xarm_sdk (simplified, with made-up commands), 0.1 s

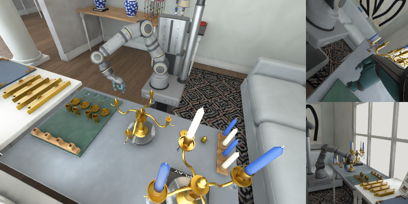R 351 -178 94, 4 1 -100, 0 100 1, 26, tips 13 13 105, 13 66 106, 5 36 62. Base. Camera 916 200 656, -69 -20 -70, -34 94 7
arm.set_servo_cartesian([351.3, -178.1, 94.4, 179.7, 2.0, -180.0])
arm.set_gripper_position(271)
arm.move_thumb(12.5, 12.9, 105.0)
arm.move_index(12.8, 66.2, 105.8)
arm.move_middle(5.5, 36.3, 62.2)
base.move(0.0, 0.0, 0.0)

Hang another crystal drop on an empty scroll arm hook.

arm.set_servo_cartesian([364.2, -245.5, 70.1, 179.9, 0.4, -181.5])
arm.set_gripper_position(272)
arm.move_thumb(12.6, 12.8, 105.0)
arm.move_index(12.8, 65.6, 105.8)
arm.move_middle(5.5, 36.3, 61.7)
base.move(0.0, 0.2, 0.0)
